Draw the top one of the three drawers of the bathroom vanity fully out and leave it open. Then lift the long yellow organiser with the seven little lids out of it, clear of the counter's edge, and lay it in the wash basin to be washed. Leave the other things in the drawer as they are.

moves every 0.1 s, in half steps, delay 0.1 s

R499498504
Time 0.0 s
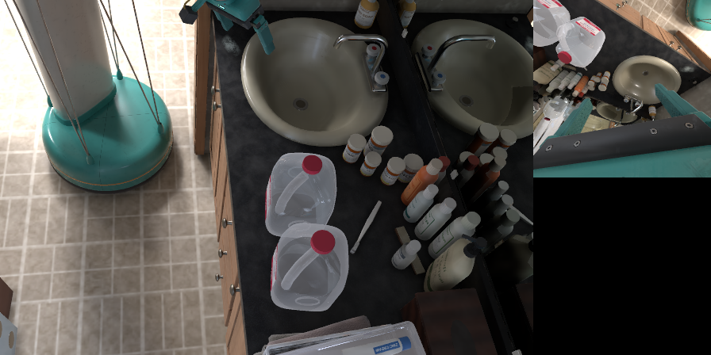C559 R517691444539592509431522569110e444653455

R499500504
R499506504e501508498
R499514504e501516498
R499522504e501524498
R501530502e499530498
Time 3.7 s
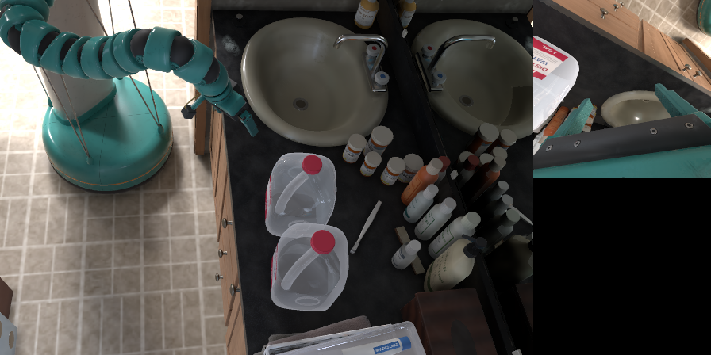C559 R517763444539592509431522569110e444725455

R501528502e503536497
R499522502e501528498
R501514504e501516498
hold
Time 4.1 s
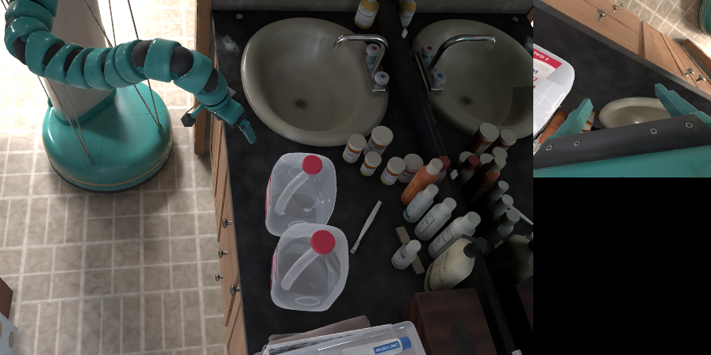C559 R517770444539592509431522569110e445732455

hold
R499500504
hold
hold
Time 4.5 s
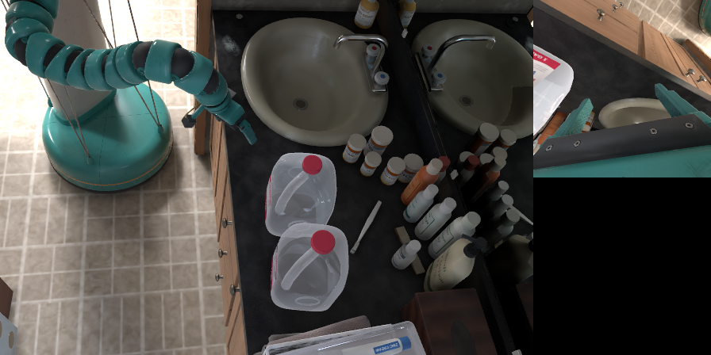C559 R517771444539592509431522569110e445733455

R494504493496492499500
R490508486491482498500
R484512479487474497500
R481516474484468496500
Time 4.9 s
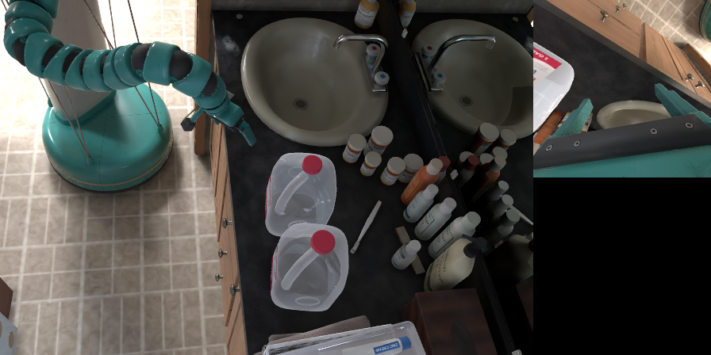C559 R516772443539592509427525564110e443734454

R478516473484466496500
R478516473484466496500
R480516472484468496500
R480516472482468495500
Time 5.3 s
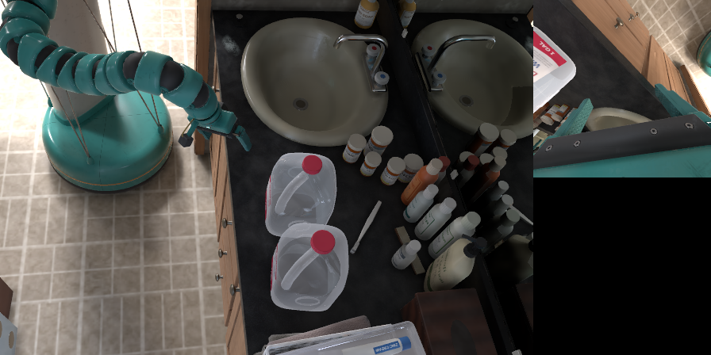C559 R512776437539592508415533541110e439736451

R481514474482466495500e485522492
R479514477484466496500e494532493
R481518474484466496500e492532494
R479520475482466496500e490528494
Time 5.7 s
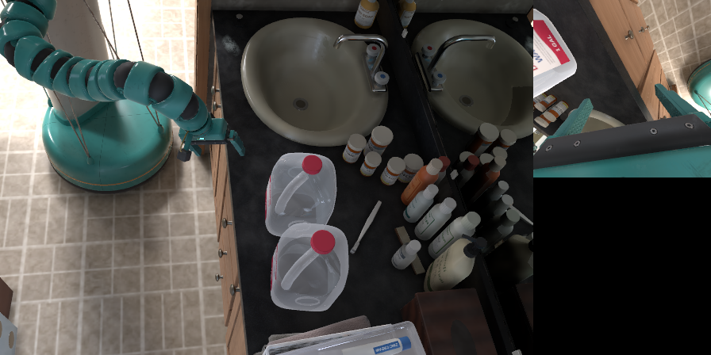C559 R507779430541591507409540514110e436740450

R479518477482468496500e491526496
R480516479484468496500e488524495
R480518479484466496500e488524495
R479518477482466495500e490526494
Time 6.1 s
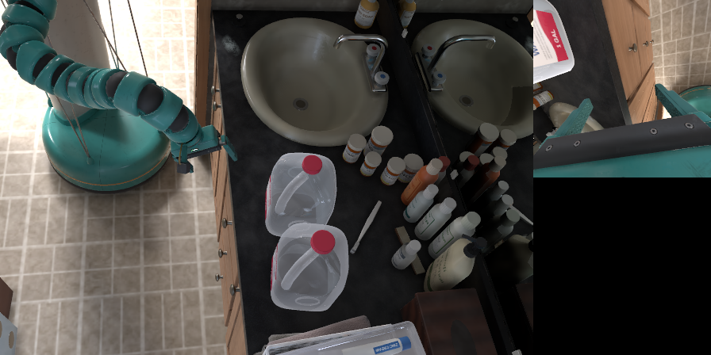C559 R503784425542591506411542486110e433746449

R480518479482468495500e491526496
R480520480482468496500e491526498
R483520482482468496500e494526500
R483520482482468495494e494526500
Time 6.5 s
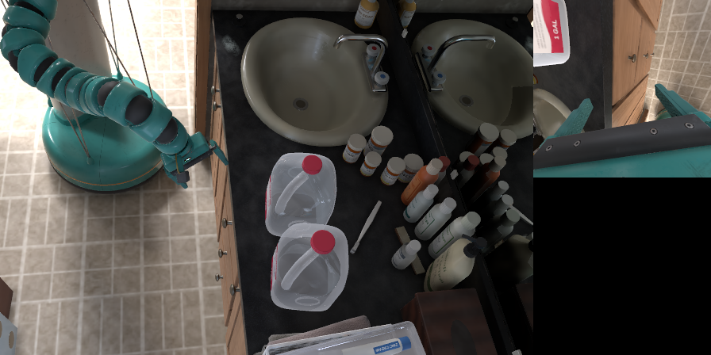C559 R498788419544590505419542459110e431751448

R483520484480468495500e494524502
R486522485480468495487e497526503
R488524487481468497500e502528506
R489526489481468497492e506530507
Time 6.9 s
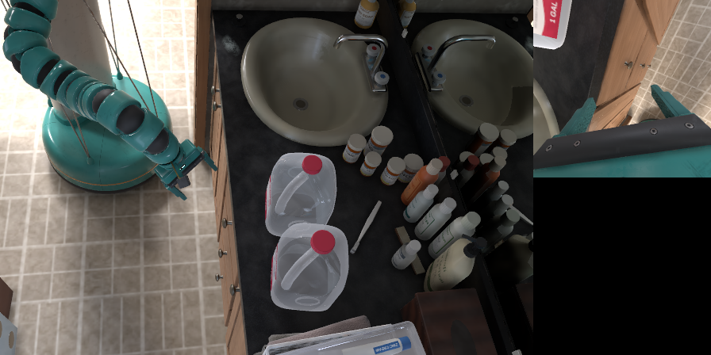C559 R495793416546589504434537435097e430757449

R492528494479468497500e512532515
R497532495477470500492e519534524
R501534496475472500500e529536530
R503538497473472501492e537540536
